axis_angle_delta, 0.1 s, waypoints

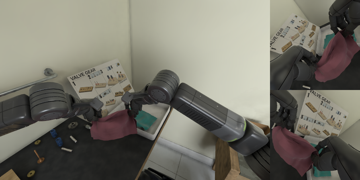R 553 93 171, 4 16 -99, 77 62 13, 0, tips 20 53 119, 21 65 126, 5 38 121, -12 49 122, -28 52 109. L 498 225 170, 13 -6 -99, -99 -5 -13, 0, tips 15 -58 116, 24 -61 126, 3 -61 124, -13 -55 122, -28 -58 109. Base. Head 9 20. Camera 164 15 503, 87 14 -48, 15 -99 -2

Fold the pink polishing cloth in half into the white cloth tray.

right position: -0.3 0.8 0.0; rotation: -0.21 -0.17 0.96 1.2; thumb: 0.1 2.6 -2.0; index: -0.1 -2.5 -1.0; middle: 0.0 -0.4 -0.3; ring: 0.0 0.1 0.0; little: 0.0 0.0 0.0
left position: -0.6 0.6 -0.1; rotation: -0.24 -0.16 0.96 0.7; thumb: 0.6 -2.1 -1.5; index: -0.5 2.7 -1.2; middle: 0.2 1.0 -0.4; ring: 0.0 -0.1 0.0; little: 0.0 0.0 0.0
base: 0.1 0.1 -0.7
